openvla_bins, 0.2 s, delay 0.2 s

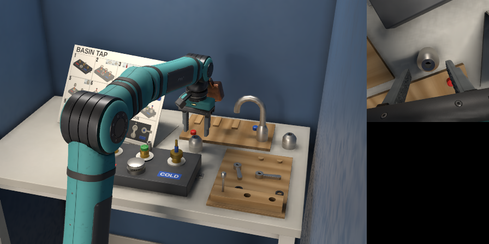R 43 27 1555, 0 88 47, -90 -21 38, 63. Camera 837, 0 -88 -47

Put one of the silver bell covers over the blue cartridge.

128 141 135 128 128 128 147
